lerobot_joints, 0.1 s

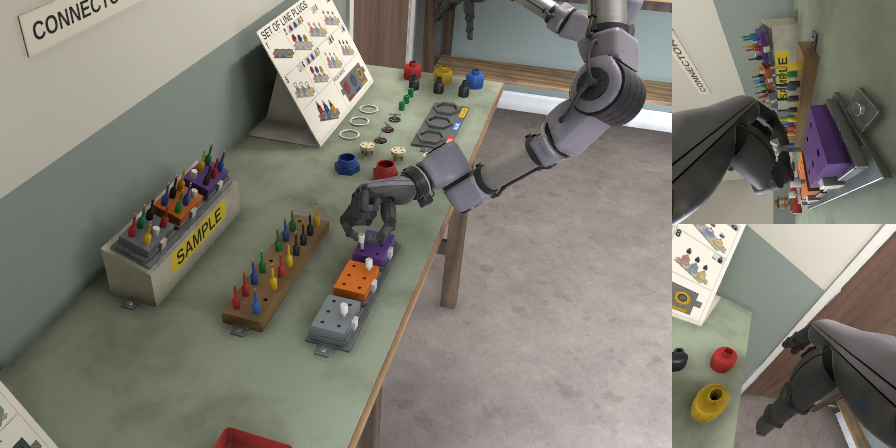R joints 0 -10 110 -11 -60 2, 514 -233 142, 23 0 -97, 97 -10 23, 96, tips 15 -12 123, 26 105 124, 5 106 125, -16 106 122, -40 102 103. L joints -36 39 79 -57 -55 74, 215 681 56, -20 83 -53, -90 -36 -23, 1, tips 15 -34 108, 22 -55 110, 5 -45 63, -12 -43 56, -28 -40 52. Torso joints 547. Base. Camera -345 1537 786, 48 -67 -56, -81 -58 0
{"right_j1.pos": 0.0, "right_j2.pos": -10.2, "right_j3.pos": 110.1, "right_j4.pos": -11.3, "right_j5.pos": -59.6, "right_j6.pos": 2.3, "right_grip.pos": 100, "right_thumb_x.pos": 15.0, "right_thumb_y.pos": -12.1, "right_thumb_z.pos": 123.1, "right_index_x.pos": 25.9, "right_index_y.pos": 105.4, "right_index_z.pos": 124.4, "right_middle_x.pos": 5.0, "right_middle_y.pos": 106.3, "right_middle_z.pos": 125.3, "right_ring_x.pos": -16.1, "right_ring_y.pos": 106.2, "right_ring_z.pos": 121.7, "right_little_x.pos": -39.7, "right_little_y.pos": 102.0, "right_little_z.pos": 103.2, "left_j1.pos": -35.6, "left_j2.pos": 38.6, "left_j3.pos": 78.7, "left_j4.pos": -57.0, "left_j5.pos": -54.9, "left_j6.pos": 74.5, "left_grip.pos": 1, "left_thumb_x.pos": 14.8, "left_thumb_y.pos": -34.2, "left_thumb_z.pos": 108.3, "left_index_x.pos": 21.5, "left_index_y.pos": -54.7, "left_index_z.pos": 109.7, "left_middle_x.pos": 5.0, "left_middle_y.pos": -44.7, "left_middle_z.pos": 63.1, "left_ring_x.pos": -11.8, "left_ring_y.pos": -43.0, "left_ring_z.pos": 56.3, "left_little_x.pos": -27.8, "left_little_y.pos": -40.3, "left_little_z.pos": 51.7, "t1.pos": 546.8, "forward.pos": 0.0, "left.pos": 0.0, "turn_left.pos": 0.0}

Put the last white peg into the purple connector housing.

{"right_j1.pos": 0.0, "right_j2.pos": -10.2, "right_j3.pos": 110.1, "right_j4.pos": -11.3, "right_j5.pos": -59.6, "right_j6.pos": 2.3, "right_grip.pos": 100, "right_thumb_x.pos": 15.0, "right_thumb_y.pos": -12.0, "right_thumb_z.pos": 123.1, "right_index_x.pos": 25.9, "right_index_y.pos": 105.4, "right_index_z.pos": 124.4, "right_middle_x.pos": 5.0, "right_middle_y.pos": 106.3, "right_middle_z.pos": 125.3, "right_ring_x.pos": -16.1, "right_ring_y.pos": 106.2, "right_ring_z.pos": 121.8, "right_little_x.pos": -39.7, "right_little_y.pos": 102.0, "right_little_z.pos": 103.2, "left_j1.pos": -35.6, "left_j2.pos": 38.4, "left_j3.pos": 78.6, "left_j4.pos": -57.2, "left_j5.pos": -54.8, "left_j6.pos": 74.6, "left_grip.pos": 0, "left_thumb_x.pos": 17.3, "left_thumb_y.pos": -44.8, "left_thumb_z.pos": 103.3, "left_index_x.pos": 20.5, "left_index_y.pos": -45.7, "left_index_z.pos": 104.7, "left_middle_x.pos": 5.0, "left_middle_y.pos": -44.7, "left_middle_z.pos": 63.5, "left_ring_x.pos": -11.7, "left_ring_y.pos": -43.0, "left_ring_z.pos": 56.3, "left_little_x.pos": -27.6, "left_little_y.pos": -40.4, "left_little_z.pos": 51.6, "t1.pos": 546.8, "forward.pos": 0.0, "left.pos": 0.0, "turn_left.pos": 0.0}
